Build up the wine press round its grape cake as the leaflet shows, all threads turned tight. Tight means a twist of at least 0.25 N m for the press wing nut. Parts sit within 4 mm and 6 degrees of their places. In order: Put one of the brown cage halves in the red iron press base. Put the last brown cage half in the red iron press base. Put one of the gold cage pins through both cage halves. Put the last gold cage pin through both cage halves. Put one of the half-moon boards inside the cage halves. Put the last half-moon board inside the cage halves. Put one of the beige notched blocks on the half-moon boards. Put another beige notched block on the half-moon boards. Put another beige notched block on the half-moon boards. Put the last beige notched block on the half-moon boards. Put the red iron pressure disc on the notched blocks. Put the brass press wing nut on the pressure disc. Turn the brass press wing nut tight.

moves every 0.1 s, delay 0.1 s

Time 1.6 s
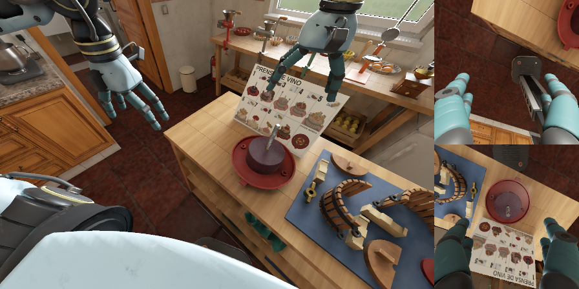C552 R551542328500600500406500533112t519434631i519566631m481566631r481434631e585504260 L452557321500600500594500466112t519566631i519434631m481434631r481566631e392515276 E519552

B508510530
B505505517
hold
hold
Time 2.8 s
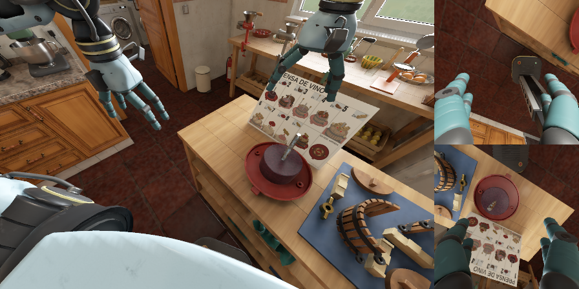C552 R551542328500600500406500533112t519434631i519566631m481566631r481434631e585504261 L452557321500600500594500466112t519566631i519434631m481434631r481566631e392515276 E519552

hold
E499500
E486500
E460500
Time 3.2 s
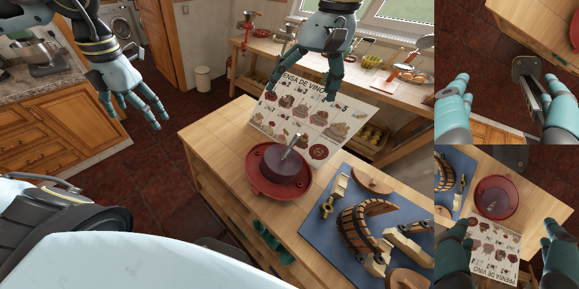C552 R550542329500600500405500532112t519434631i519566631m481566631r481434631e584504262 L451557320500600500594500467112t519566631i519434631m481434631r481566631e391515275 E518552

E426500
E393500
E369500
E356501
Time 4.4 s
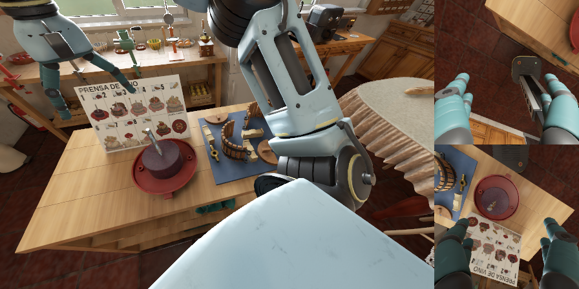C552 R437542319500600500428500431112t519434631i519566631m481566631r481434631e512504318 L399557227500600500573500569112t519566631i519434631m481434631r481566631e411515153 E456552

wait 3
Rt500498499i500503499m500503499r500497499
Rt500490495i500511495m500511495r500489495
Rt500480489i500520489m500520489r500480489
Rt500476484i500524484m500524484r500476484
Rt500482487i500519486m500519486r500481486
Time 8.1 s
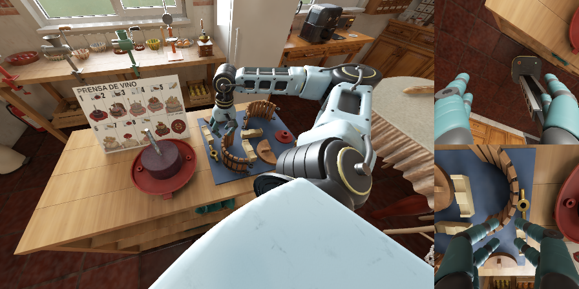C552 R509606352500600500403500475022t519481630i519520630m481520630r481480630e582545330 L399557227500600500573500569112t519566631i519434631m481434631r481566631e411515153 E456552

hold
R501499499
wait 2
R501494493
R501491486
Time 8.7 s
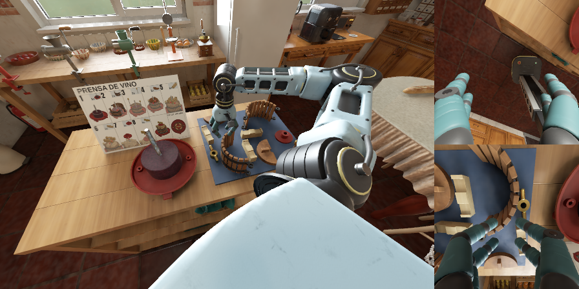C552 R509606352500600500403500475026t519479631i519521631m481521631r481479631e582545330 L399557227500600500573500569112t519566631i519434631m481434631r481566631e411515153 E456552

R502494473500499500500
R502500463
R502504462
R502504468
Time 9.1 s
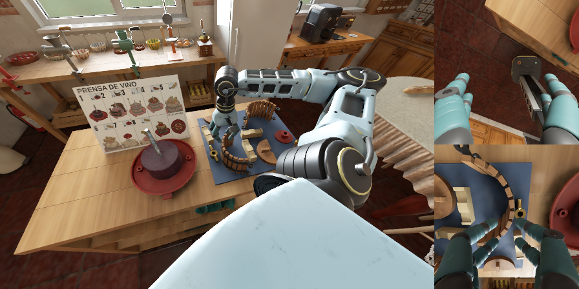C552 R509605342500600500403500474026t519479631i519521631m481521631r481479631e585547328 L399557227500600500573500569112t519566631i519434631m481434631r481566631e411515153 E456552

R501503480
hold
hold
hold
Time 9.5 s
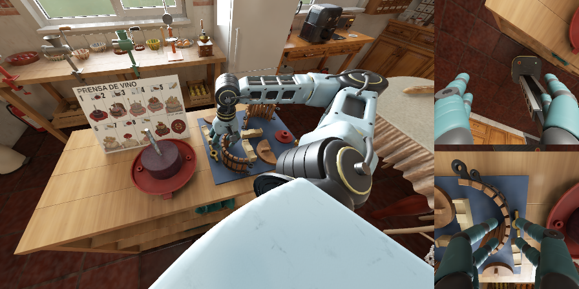C552 R509606337500600500403500474026t519479631i519521631m481521631r481479631e585547328 L398557228500600500573500569112t519566631i519434631m481434631r481566631e411515153 E456552

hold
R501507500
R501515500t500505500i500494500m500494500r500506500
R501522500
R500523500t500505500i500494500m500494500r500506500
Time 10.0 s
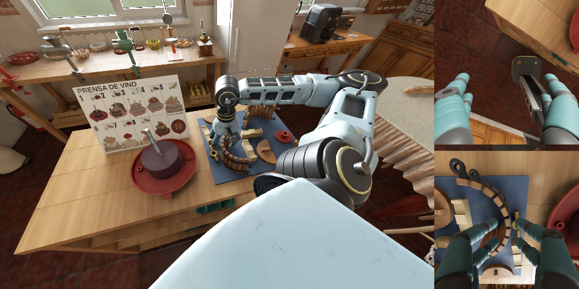C552 R509609337500600500403500474021t519481631i519519631m481519631r481481631e585548328 L399557228500600500573500569112t519566631i519434631m481434631r481566631e411515153 E456552

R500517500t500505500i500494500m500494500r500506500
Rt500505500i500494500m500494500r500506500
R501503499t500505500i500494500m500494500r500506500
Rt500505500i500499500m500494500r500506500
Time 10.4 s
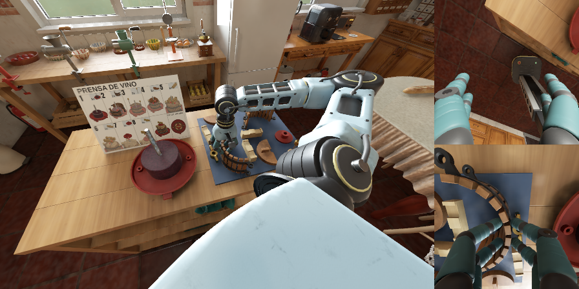C552 R509614337500600500403500474009t519487631i519512632m481512632r481488632e584548328 L399557228500600500573500569112t519566631i519434631m481434631r481566631e411515153 E456552

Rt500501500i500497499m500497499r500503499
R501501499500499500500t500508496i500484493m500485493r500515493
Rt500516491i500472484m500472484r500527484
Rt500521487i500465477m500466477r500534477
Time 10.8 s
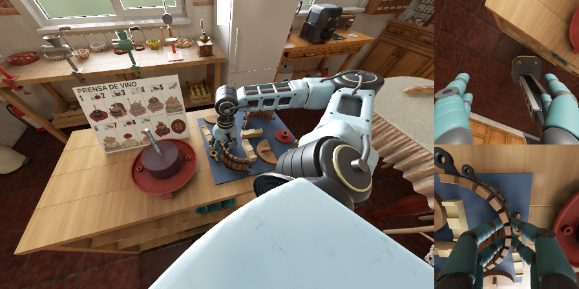C552 R509614337500600500404500474005t519490631i519511631m481511632r481489632e584548328 L399557228500600500573500569112t519566631i519434631m481434631r481566631e411515153 E456552

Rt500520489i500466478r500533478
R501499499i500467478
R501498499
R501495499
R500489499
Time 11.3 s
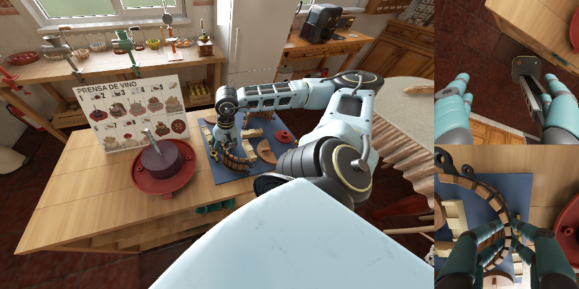C552 R509614337500600500404500473004t518491630i519510631m481510631r481490631e585548328 L399557228500600500573500569112t519566631i519434631m481434631r481566631e411515153 E456552

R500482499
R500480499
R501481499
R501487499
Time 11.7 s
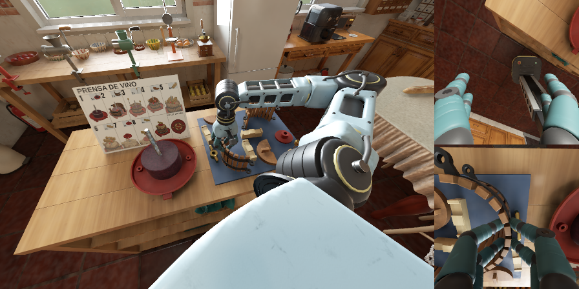C552 R509608337500600500404500473004t518490630i519510631m481510631r481490631e585548327 L399557227500600500573500569112t519566631i519434631m481434631r481566631e411515153 E456552

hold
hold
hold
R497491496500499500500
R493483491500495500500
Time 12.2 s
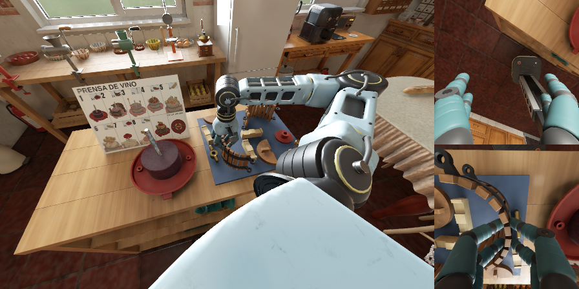C552 R509607337500600500404500473004t518490630i519510631m481510631r481490631e585548327 L399557228500600500573500569112t519566631i519434631m481434631r481566631e411515153 E456552

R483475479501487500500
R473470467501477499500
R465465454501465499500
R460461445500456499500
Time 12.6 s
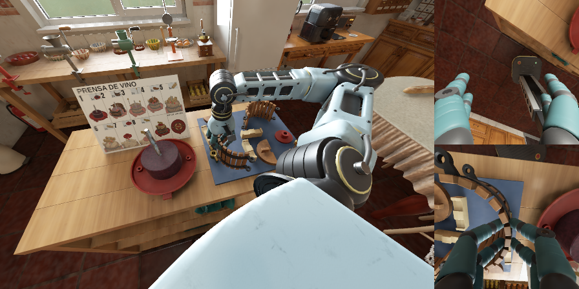C552 R503599330500600501410500457004t518490630i519510631m481510631r481490631e577542333 L399556228500600500573500569112t519566631i519434631m481434631r481566631e410515153 E456552

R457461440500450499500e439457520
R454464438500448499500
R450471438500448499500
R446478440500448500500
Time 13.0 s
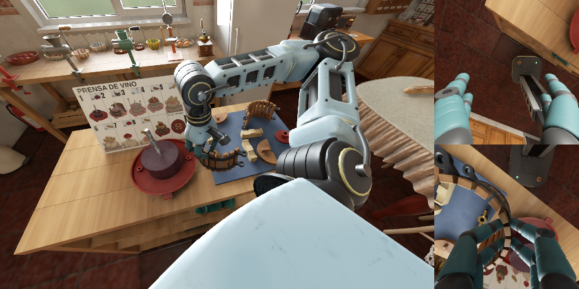C552 R490587313501600502441502419004t518490630i519510631m481510631r481490631e561531338 L399557227500600499573500569112t519566631i519434631m481434631r481566631e411515153 E456552

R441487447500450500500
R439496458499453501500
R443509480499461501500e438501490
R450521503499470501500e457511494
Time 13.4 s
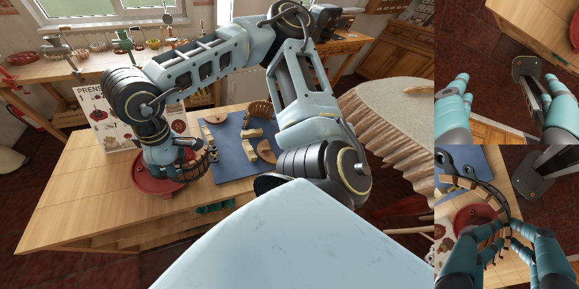C552 R468582294501600503502503400004t518490630i519510631m481510631r481490631e527522337 L399557228500600500573500569112t519566631i519434631m481434631r481566631e411515153 E456552

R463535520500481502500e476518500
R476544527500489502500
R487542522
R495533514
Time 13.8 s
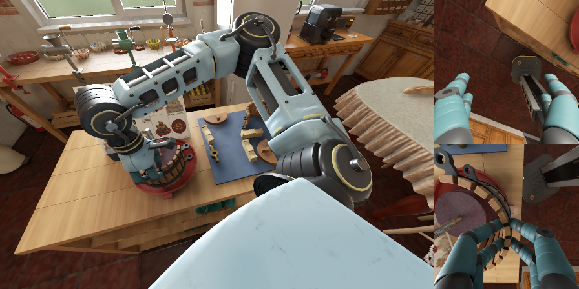C552 R456592299501600502524502403004t518490630i519510631m481510631r481490631e521526337 L399557227500600500573500569112t519566631i519434631m481434631r481566631e411515153 E456552

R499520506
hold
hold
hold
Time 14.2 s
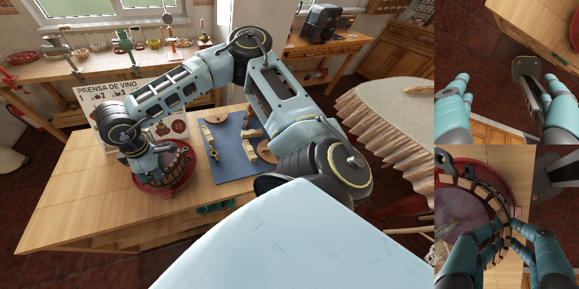C552 R454601302500600502526502403004t518490630i519510631m481510631r481490631e520531338 L399557227500600500573500569112t519566631i519434631m481434631r481566631e411515153 E456552

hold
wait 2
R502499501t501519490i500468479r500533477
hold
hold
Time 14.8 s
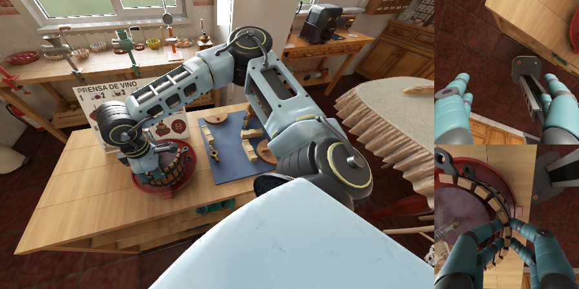C552 R454601303499600502525502403004t519490630i519510631m481510631r481490631e520531338 L399557227500600500573500569112t519566631i519434631m481434631r481566631e411515153 E456552

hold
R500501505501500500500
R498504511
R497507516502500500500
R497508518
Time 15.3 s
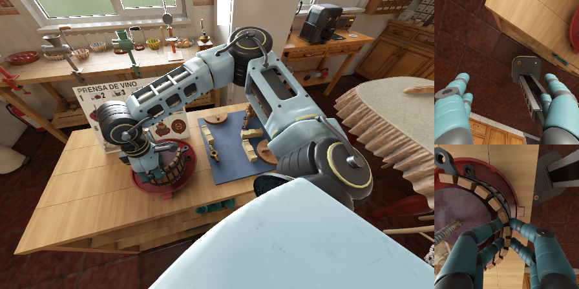C552 R454602305499600503526503403004t519490630i519510631m481510631r481490631e521532338 L399557227500600500573500569112t519566631i519434631m481434631r481566631e411515153 E456552

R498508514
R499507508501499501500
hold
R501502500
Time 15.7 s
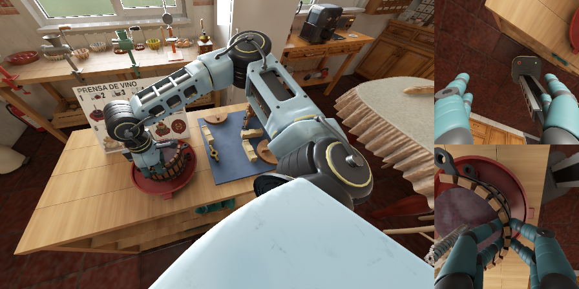C552 R453605309499600504526504403004t519490630i519510631m481510631r481490631e521533338 L399557227500600500573500569112t519566631i519434631m481434631r481566631e411515153 E456552

hold
hold
hold
Rt500514493i500475486m500474485r500526484
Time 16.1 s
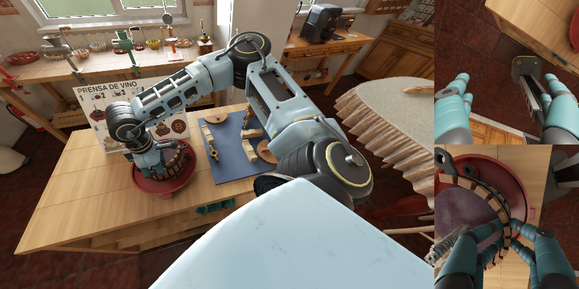C552 R452606309499600504526504404004t519490630i519510631m481510631r481490631e521533339 L399557227500600500573500569112t519566631i519434631m481434631r481566631e411515153 E456552

R501499500t500505498i500491496m500491496r500510496
Rt500499500i500501500m500501500r500499500
Rt500497500i500503500m500503500r500497500
Rt500496500i500505500m500505500r500496500
Rt500491500i500509499m500510499r500491499
Rt500493501i500507500m500508500
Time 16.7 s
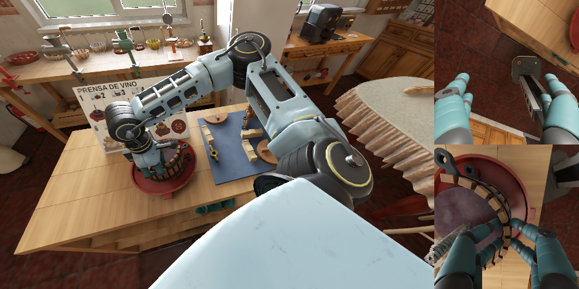C552 R452606309499600504526505404013t519486630i519514631m481514631r481486632e521533338 L399557227500600500573500569112t519566631i519434631m481434631r481566631e411515153 E456552

Rm500505500r500495500
Rt500499500m500501500r500499500
R502495500
R503487500
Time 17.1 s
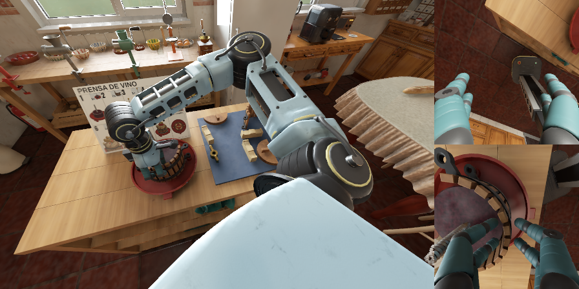C552 R452606309499600504526505404024t519480631i519520631m481520631r481480631e521533338 L399557227500600500573500569112t519566631i519434631m481434631r481566631e411515153 E456552

R512479504t500499500i500501500m500501500r500499500
R528474510
R545476521
R559481535499499499500
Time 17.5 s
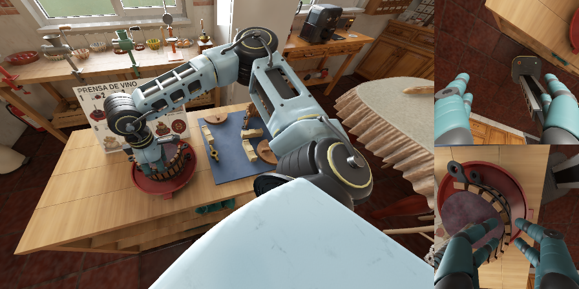C552 R458599311498600505526505404025t519479631i519521631m481521631r481479631e531530340 L399557227500600500573500569112t519566631i519434631m481434631r481566631e411515153 E456552

R564488549499498499500e577506504
R564494559499497499500
R559499565499497499500
R555502569499496498500
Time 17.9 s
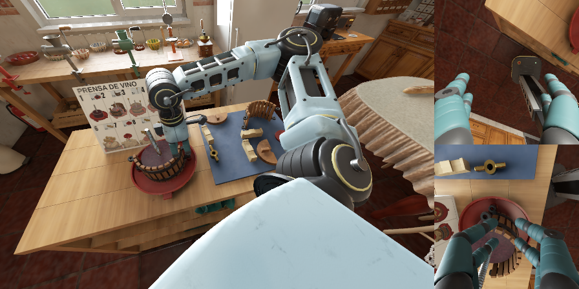C552 R478594328498600503529504404026t519479631i519521631m481521631r481479631e557534340 L399556227500600500573500569112t519566631i519434631m481434631r481566631e411515153 E456552

R552505572499496498500
R551506573
R551508572500497498500
R552510572
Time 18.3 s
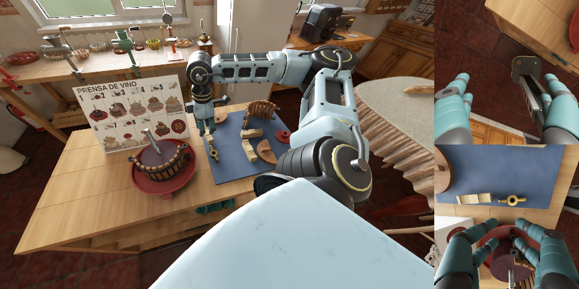C552 R495596352498600501533502405026t519479631i519521631m481521631r481479631e572541336 L399556227500600500573500569112t519566631i519434631m481434631r481566631e411515153 E456552

R554511571500497499500
R555512570e512505493
R557513568501498499500e507502496
R558513566501498499500
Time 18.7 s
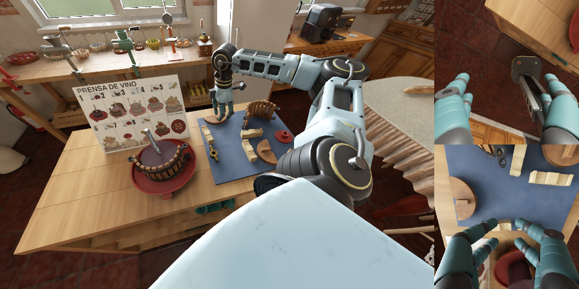C552 R513600376499600499536500407026t519479631i519521631m481521631r481479631e577544333 L399557227500600500573500569112t519566631i519434631m481434631r481566631e411515153 E456552

R561512564
R564511561501498499500
R565510556
R564507549
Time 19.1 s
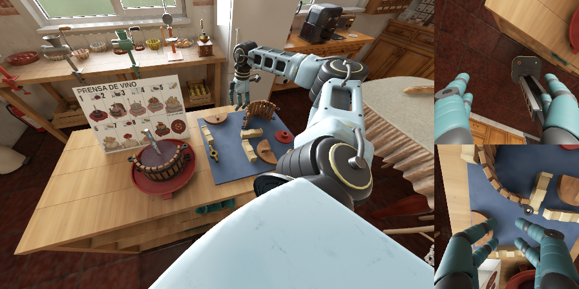C552 R530604395499600499537499407026t519479631i519521631m481521631r481479631e576544334 L399557227500600500573500569112t519566631i519434631m481434631r481566631e411515153 E456552

R556505538502499499500
R544502526
R529501515502499498500
R516499507
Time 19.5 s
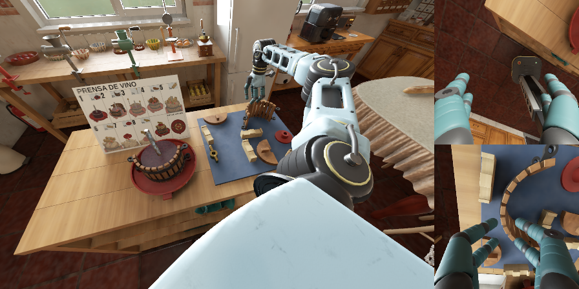C552 R551606410499600499539499408026t519479631i519521631m481521631r481479631e570545336 L399557227500600500573500569112t519566631i519434631m481434631r481566631e410515153 E456552

hold
hold
hold
R500500499500500500500
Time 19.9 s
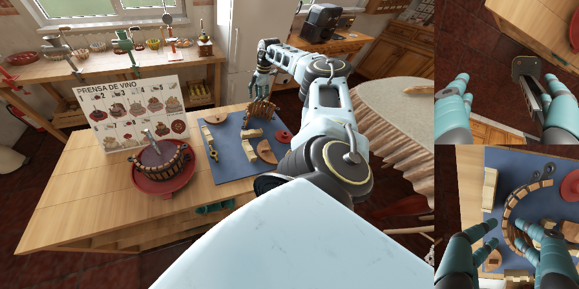C552 R554606412500600500539500408026t519479631i519521631m481521631r481479631e570545337 L399557227500600500573500569112t519566631i519434631m481434631r481566631e411515153 E456552

hold
hold
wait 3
R500498498
R499498497
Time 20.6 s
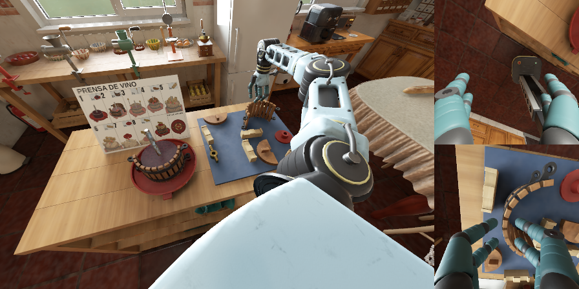C552 R554606412500600500539500408026t519479631i519521631m481521631r481479631e570545337 L399557227500600500573500569112t519566631i519434631m481434631r481566631e411515153 E456552

hold
hold
hold
hold
R499507499
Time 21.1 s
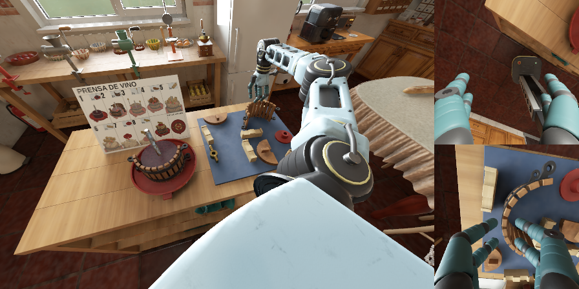C552 R553606411500600500539500408026t519479631i519521631m481521631r481479631e570545337 L399557227500600500573500569112t519566631i519434631m481434631r481566631e411515153 E456552

R498515500500499500500t500504500i500495500m500495500r500505500
R498521500
R499521500t500504500i500495500m500495500r500505500
R500515499t500504500i500495500m500495500r500505500
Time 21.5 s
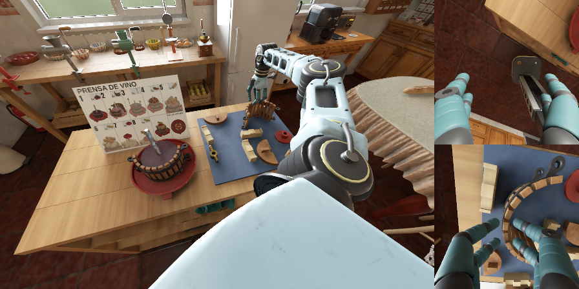C552 R553612412500600499540499408018t519483631i519517631m481517631r481483631e568547337 L399557227500600500573500569112t519566631i519434631m481434631r481566631e411515153 E456552

R500508498t500504500i500495500m500495500r500505500
Rt500504500i500495500m500495500r500505500
R500500498t500504500i500495500m500495500r500505500
Rt500504500i500499500m500497500r500505500
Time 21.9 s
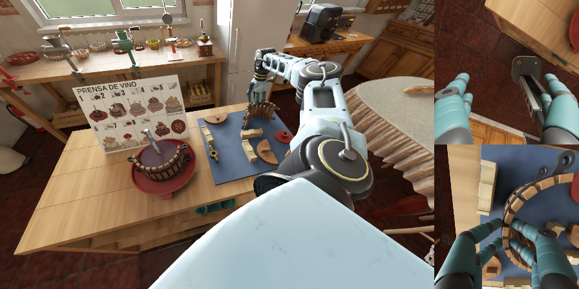C552 R553615412500600500540500408008t519487631i519512631m481512631r481488632e568547338 L399557227500600500573500569112t519566631i519434631m481434631r481566631e410515153 E456552

Rt500501500i500498499m500498499r500502499
Rt500508496i500485493m500485493r500515493
Rt500516492i500473485m500473485r500526485
Rt500521488i500467478m500467478r500533478
Rt500520489i500468479r500532479
R500497499m500468479
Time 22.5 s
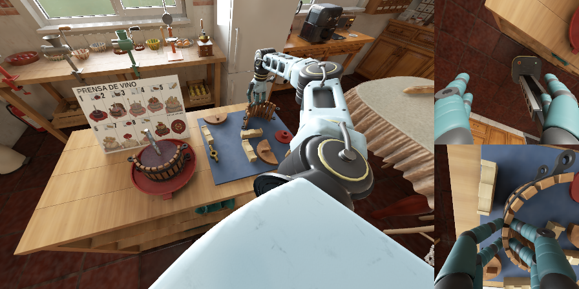C552 R553615412500600500540500408004t519490630i519510630m481510631r481490631e568547338 L399557227500600500573500569112t519566631i519434631m481434631r481566631e410515153 E456552

R500494499
R500488499
R500482498
R500479498
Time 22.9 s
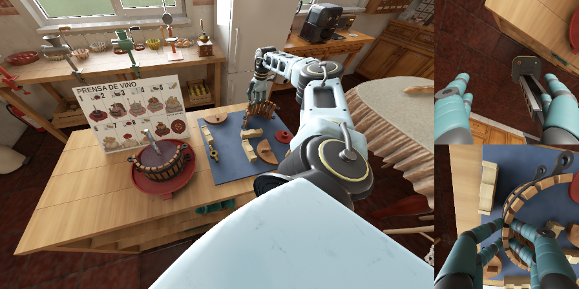C552 R553612412500600500540500408004t519490630i519510630m481510631r481490631e569547337 L399557227500600500573500569112t519566631i519434631m481434631r481566631e410515153 E456552

R500480498
R500486498
R500492498
hold
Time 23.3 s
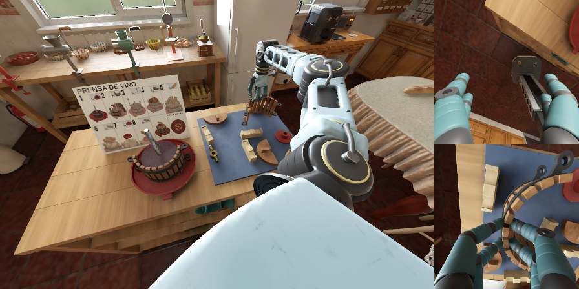C552 R553607412500600500540500408004t519490630i519510630m481510631r481490631e569545337 L399557227500600500573500569112t519566631i519434631m481434631r481566631e410515153 E456552

hold
hold
R493496495
R484494492e500495499
R468492486e501493499
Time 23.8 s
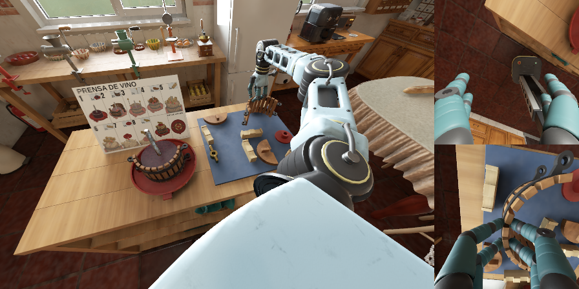C552 R551607411500600500540500408004t519490630i519510630m481510631r481490631e570545337 L399557227500600500573500569112t519566631i519434631m481434631r481566631e410515153 E456552

R453491481
R439490476499501500500
R430489472
R426487470499502500500
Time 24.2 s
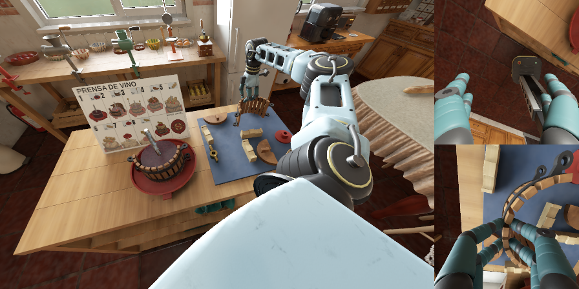C552 R535604405500600500539500408004t519490630i519510630m481510631r481490631e568543337 L399556227500600500573500569112t519566631i519434631m481434631r481566631e410515153 E456552

R425485470
R425483469499502501500
R425483469499502501500e464487509
R425482469499502501500
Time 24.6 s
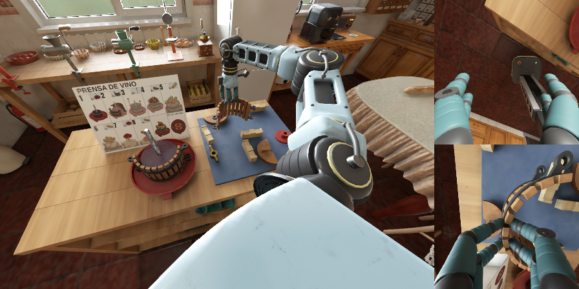C552 R510600396501600499537499407004t519490630i519510630m481510631r481490631e560540340 L399556227500600500573500569112t519566631i519434631m481434631r481566631e411515153 E456552

R425481470499502500500
R425482470499503500500
R425483470499503500500
R424485471499503501500
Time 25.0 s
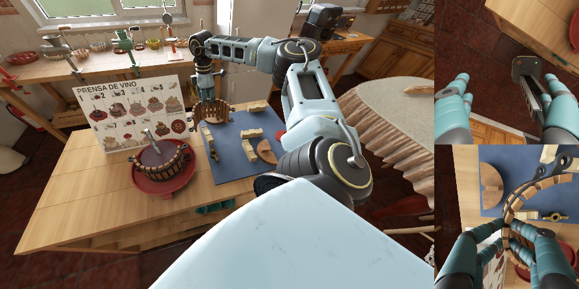C552 R484594386501600499534498406004t519490630i519510630m481510631r481490631e543536342 L399557227500600500573500569112t519566631i519434631m481434631r481566631e411515153 E456552

R424486472499503501500
R425490470498503500500
R426494467499503500500
R435501460499503500500
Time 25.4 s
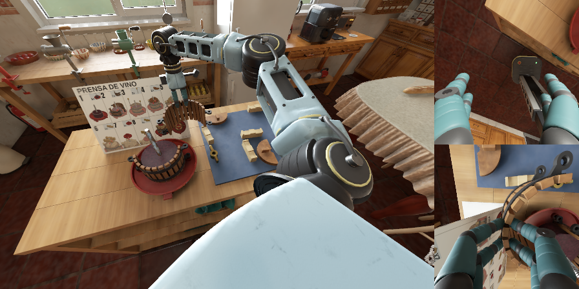C552 R458590377501600497531497405004t519490630i519510630m481510631r481490631e520535338 L399557227500600500573500569112t519566631i519434631m481434631r481566631e411515153 E456552

R447507452499504501500
R467515448e485499492
R485521449e500501501
R498524461500501501500e509501504
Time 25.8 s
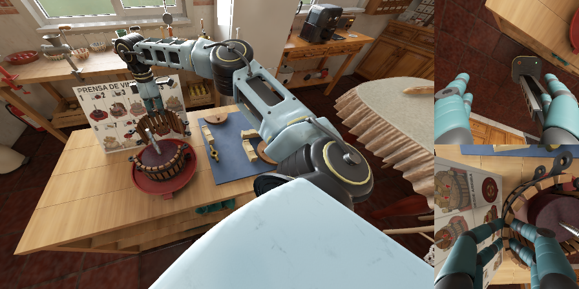C552 R441594361501600496527496404004t519490630i519510630m481510631r481490631e513535335 L399557227500600500573500569112t519566631i519434631m481434631r481566631e412515153 E456552

R503522476
R504515489
hold
R502502499499500500500
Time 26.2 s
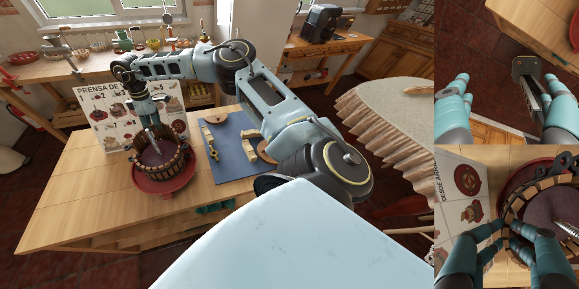C552 R440600353500600497527497404004t519490630i519510630m481510631r481490631e514536336 L399557227500600500573500569112t519566631i519434631m481434631r481566631e411515153 E456552

hold
hold
hold
hold
R502498500t500518490
